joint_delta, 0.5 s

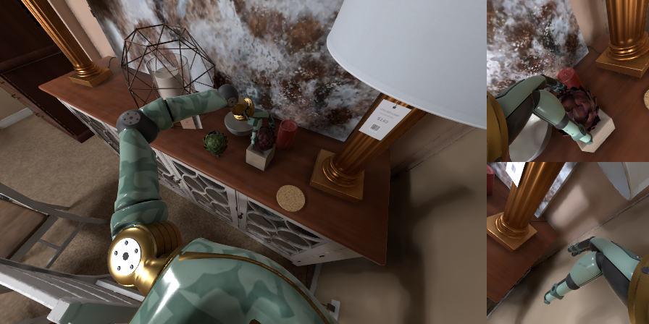R joints 152 -10 -62 86 -118 71 115, 408 -329 1212, 0 0 -100, 100 0 0, 81, tips 13 -10 103, 18 89 104, 3 90 105. L joints 114 49 67 85 -74 -47 23, 500 168 1062, -7 -25 -97, -97 26 0, 81, tips 13 13 102, 18 -92 103, 3 -91 104. Torso joints 740. Camera 120 36 1469, 50 28 -82, 49 -87 0

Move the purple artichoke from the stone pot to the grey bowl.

L500500500500500500500491t500483505i500508503m500507502
